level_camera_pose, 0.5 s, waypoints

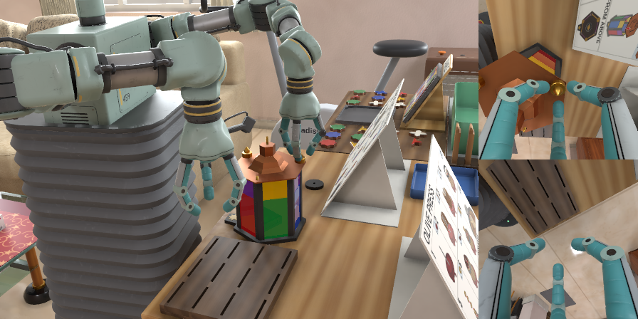R -70 392 734, 0 100 0, 15 0 -99, 44, tips 0 -30 147, 26 15 147, -26 15 147. L 120 455 1081, 0 100 0, 97 0 22, 30, tips 0 23 146, 20 -12 146, -20 -11 147. Base. Camera 1412, -2 40 92, 100 6 0
R482598434500600500515500401044t500500500i500500500m500500500 L530614520500600500597500522030t500500500i500500500m500500500 B500500500

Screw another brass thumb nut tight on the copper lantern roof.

R482598434500600500515500401045t500501500 L530616520500600500501500600029t500498500i499501500m502501500
